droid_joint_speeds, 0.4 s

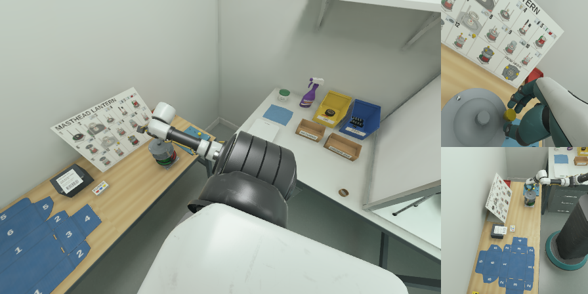R joints 9 32 102 14 -77 29, 478 -431 974, -1 -1 -100, 91 -41 0, 23, tips 15 28 124, 24 66 126, 6 65 125, -10 40 62, -21 39 57. Torso joints 460. Base. Head -69 54. Camera 17 -73 1553, 22 -55 -81, -93 -37 0

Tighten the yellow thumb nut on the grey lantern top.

[0.10, 0.49, -0.29, 1.63, 0.26, -1.87, 0.76, 0.000, 0.000, 0.000, 0.000, 0.000, 0.000, 0.000, 0.000, 0.000, 0.000, -0.001, 0.006, -0.002, -0.001, 0.004, 0.000, 0.000, 0.000, 0.000, 0.00, 0.00]
